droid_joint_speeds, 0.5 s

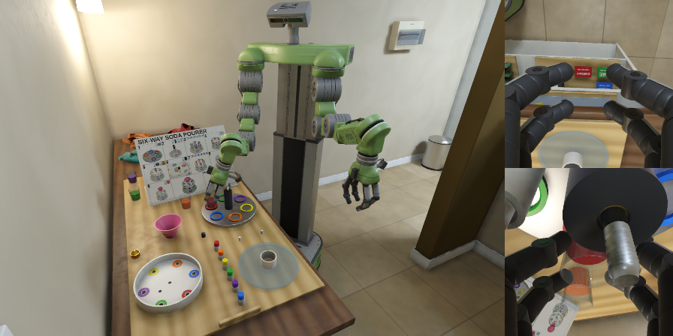R joints -23 22 23 71 101 143 105, 591 -81 79, 21 -32 -93, 84 54 0, 26, tips 19 -21 146, 18 22 146, -18 22 146, -18 -22 146. L joints 34 14 84 15 61 -149 -96, 495 478 192, 0 0 -100, 55 84 0, 26, tips 19 21 146, 18 -21 146, -18 -21 146, -18 22 146. Torso joints 734. Base. Camera 1322 587 719, -75 -47 -46, -53 85 -1

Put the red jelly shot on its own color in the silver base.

[0.00, 0.00, 0.00, 0.00, 0.00, 0.00, 0.00, 0.74, 0.001, -0.020, 0.003, 0.000, 0.028, 0.008, 0.000, 0.030, 0.007, 0.000, -0.028, 0.006, 0.00, 0.00, 0.00, 0.00, 0.00, 0.00, 0.00, 0.79, 0.000, 0.000, 0.000, 0.000, 0.000, 0.000, 0.000, 0.000, 0.000, 0.000, 0.000, 0.000, 0.000, 0.000, 0.000, 0.000]
